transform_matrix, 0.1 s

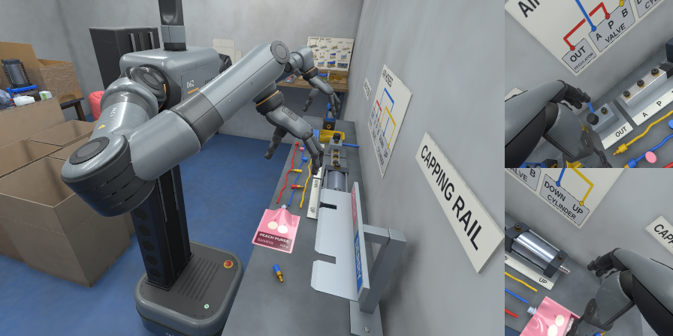R 437 -130 1055, 0 0 -100, 100 0 0, 96, tips 17 -13 122, 29 106 123, 6 107 125, -18 107 121. L 453 377 1026, 0 0 -100, -100 0 0, 96, tips 17 13 122, 29 -106 123, 6 -107 125, -18 -107 121. Base. Camera 516 -690 1358, -26 82 -51, 95 32 3
right matrix: -0.001 1.000 -0.002 0.437 1.000 0.001 0.000 -0.130 0.000 -0.002 -1.000 1.055; gripper: 0.096; thumb: 0.017 -0.013 0.122; index: 0.029 0.106 0.123; middle: 0.006 0.107 0.125; ring: -0.018 0.107 0.121
left matrix: -0.001 -1.000 -0.001 0.453 -1.000 0.001 0.000 0.377 0.000 0.001 -1.000 1.026; gripper: 0.096; thumb: 0.017 0.013 0.122; index: 0.029 -0.106 0.123; middle: 0.006 -0.107 0.125; ring: -0.018 -0.107 0.121
base: 0.000 0.000 0.000

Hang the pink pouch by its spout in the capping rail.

right matrix: -0.001 1.000 -0.001 0.436 1.000 0.001 0.000 -0.131 0.000 -0.001 -1.000 1.056
left matrix: -0.001 -1.000 0.000 0.454 -1.000 0.001 0.001 0.377 -0.001 0.000 -1.000 1.027
base: 0.007 0.000 0.036
